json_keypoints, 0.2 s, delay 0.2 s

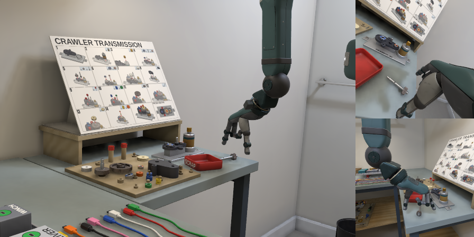R 453 -201 44, 7 5 -100, 81 -58 3, 69, tips 16 -10 123, 15 104 124, 6 44 74. Base. Camera 125 1036 336, 39 -91 -17, -92 -40 5
{"arm": {"points": [444.2, -206.4, 163.1, 416.7, -174.8, 42.2, 489.2, -226.5, 45.0], "thumb": [16.0, -10.3, 123.3], "index": [15.4, 103.8, 124.4], "middle": [6.4, 43.8, 74.0]}, "base": [0.0, 0.0, 0.000]}

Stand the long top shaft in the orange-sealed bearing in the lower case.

{"arm": {"points": [444.2, -206.4, 163.1, 422.8, -179.3, 42.4, 483.0, -222.1, 44.8], "thumb": [15.4, 5.2, 124.8], "index": [15.2, 94.4, 125.8], "middle": [6.4, 43.9, 74.1]}, "base": [0.2, 0.0, 0.000]}
